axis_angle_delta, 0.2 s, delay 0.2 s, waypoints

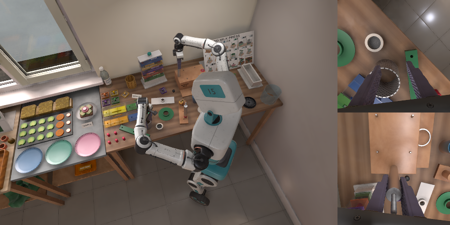R 509 -468 227, 0 0 -100, -58 82 0, 26. L 504 58 128, 0 0 -100, -10 100 0, 57. Base. Camera -25 606 1391, 29 -46 -84, -89 -46 -5

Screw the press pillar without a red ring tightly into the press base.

right position: 0.0 0.0 0.1; rotation: 0.00 0.00 -1.00 27.4; gripper: 1.8
left position: 0.0 0.0 0.0; rotation: -0.91 -0.40 0.13 0.4
base: 0.0 0.0 0.0
